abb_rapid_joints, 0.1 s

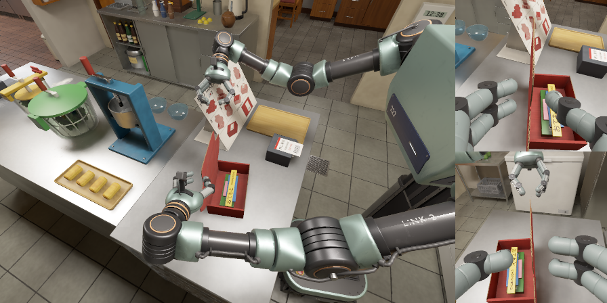R joints 54 10 59 72 -106 19, 648 -128 348, -1 89 -46, 100 0 -3, 31, tips 0 -25 130, 12 23 131, -12 23 130. L joints 50 11 51 70 -102 8, 647 125 270, -2 -88 -47, -100 0 2, 28, tips 0 23 145, 12 -22 146, -12 -22 147. Torso joints 830. Base. Camera 500 445 796, 11 -64 -76, -99 -16 -1
T_ROB_R: MoveAbsJ [53.9,10.3,58.5,72.4,-105.7,19.2], vmax, fine, tool0;
T_ROB_R: g_MoveTo 31.2;
T_ROB_R: Set_thumb [0.0,-25.0,129.8];
T_ROB_R: Set_index [11.5,23.3,131.1];
T_ROB_R: Set_middle [-11.5,23.3,130.5];
T_ROB_L: MoveAbsJ [50.1,10.6,51.0,70.3,-102.0,7.9], vmax, fine, tool0;
T_ROB_L: g_MoveTo 28.0;
T_ROB_L: Set_thumb [0.0,23.0,145.1];
T_ROB_L: Set_index [11.5,-21.9,146.4];
T_ROB_L: Set_middle [-11.5,-22.5,146.6];
Set_torso [829.8];
Set_base [0.0,0.0,0.0];

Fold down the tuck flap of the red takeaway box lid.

T_ROB_R: MoveAbsJ [54.2,10.7,57.5,72.6,-105.6,18.5], vmax, fine, tool0;
T_ROB_R: Set_thumb [0.0,-24.9,129.8];
T_ROB_R: Set_index [11.5,23.2,131.1];
T_ROB_R: Set_middle [-11.5,23.4,130.4];
T_ROB_L: MoveAbsJ [50.4,10.2,50.6,69.8,-101.7,7.9], vmax, fine, tool0;
T_ROB_L: Set_thumb [0.0,22.7,145.0];
T_ROB_L: Set_index [11.5,-21.8,146.5];
T_ROB_L: Set_middle [-11.5,-22.7,147.1];
Set_base [-0.8,1.8,0.0];
